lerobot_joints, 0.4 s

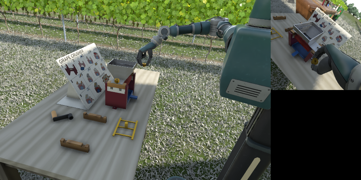R joints 103 73 -114 102 109 -43 -12, 527 -259 984, -9 14 -99, 82 57 1, 20, tips 15 28 124, 24 63 125, 7 64 125, -10 43 55, -22 42 51. Torso joints 717. Base. Camera 145 640 1325, 38 -79 -48, -88 -47 8
{"j1.pos": 103.4, "j2.pos": 72.5, "j3.pos": -113.5, "j4.pos": 101.7, "j5.pos": 108.5, "j6.pos": -42.9, "j7.pos": -11.9, "grip.pos": 21, "thumb_x.pos": 15.1, "thumb_y.pos": 28.1, "thumb_z.pos": 123.9, "index_x.pos": 23.6, "index_y.pos": 63.2, "index_z.pos": 125.1, "middle_x.pos": 6.7, "middle_y.pos": 63.8, "middle_z.pos": 125.3, "ring_x.pos": -10.1, "ring_y.pos": 43.3, "ring_z.pos": 55.5, "little_x.pos": -22.1, "little_y.pos": 42.0, "little_z.pos": 50.7, "t1.pos": 716.8, "forward.pos": 0.0, "left.pos": 0.0, "turn_left.pos": 0.0}

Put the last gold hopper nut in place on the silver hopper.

{"j1.pos": 102.9, "j2.pos": 57.8, "j3.pos": -113.4, "j4.pos": 88.6, "j5.pos": 114.8, "j6.pos": -41.9, "j7.pos": -13.4, "grip.pos": 6, "thumb_x.pos": 16.1, "thumb_y.pos": 40.7, "thumb_z.pos": 120.2, "index_x.pos": 22.5, "index_y.pos": 56.7, "index_z.pos": 123.1, "middle_x.pos": 6.4, "middle_y.pos": 57.1, "middle_z.pos": 122.6, "ring_x.pos": -10.0, "ring_y.pos": 42.9, "ring_z.pos": 55.7, "little_x.pos": -21.5, "little_y.pos": 41.7, "little_z.pos": 50.9, "t1.pos": 716.3, "forward.pos": 0.0, "left.pos": 0.0, "turn_left.pos": 0.0}
